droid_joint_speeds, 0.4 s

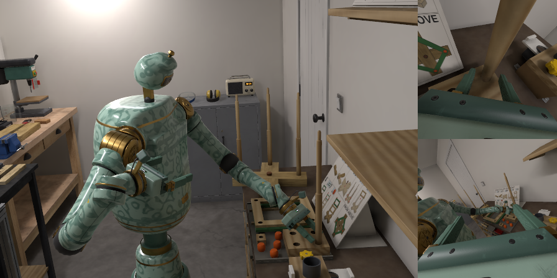R joints -13 48 58 119 -71 103 -62, 285 -362 487, 36 93 -7, 90 -37 -23, 110. L joints 39 15 -53 70 18 -39 -136, 623 72 77, 76 -29 -58, -36 -93 -1, 53. Torso joints 413. Base. Camera 777 -1365 911, -34 89 -30, 94 33 -7

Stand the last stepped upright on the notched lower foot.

[0.00, 0.00, 0.00, 0.00, 0.00, 0.00, 0.00, 0.00, 0.09, -0.08, -0.04, -0.20, 0.02, 0.10, -0.04, 0.52, 0.000, 0.000, 0.000, 0.000]
